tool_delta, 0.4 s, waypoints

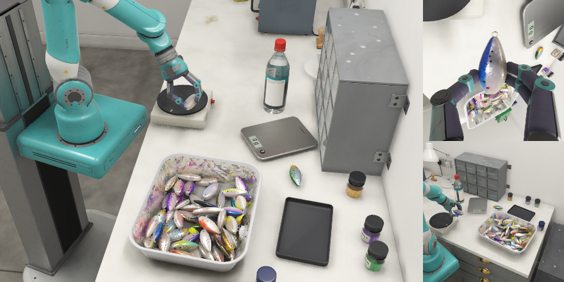R -58 802 1141, 45 84 -30, 88 -47 0, 30, tips 0 -24 122, 10 21 123, -10 20 123. Camera 936, 0 64 77, 100 0 0

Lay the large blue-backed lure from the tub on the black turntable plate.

R576477476530508540485t500516495i500488496m500488496
